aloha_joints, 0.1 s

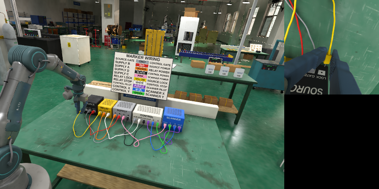R joints 13 29 98 4 53 -4, 575 -111 862, 1 6 -100, 21 98 6, 14. Torso joints 44. Base. Camera -406 -516 1481, 91 -3 -41, 0 -100 8
[0.227, 0.507, 1.710, 0.076, 0.931, -0.064, 0.15, 0.044, 0.000, 0.000, 0.000]

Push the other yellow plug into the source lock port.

[0.224, 0.549, 1.677, 0.065, 0.912, -0.054, 0.00, 0.044, 0.000, 0.000, 0.000]
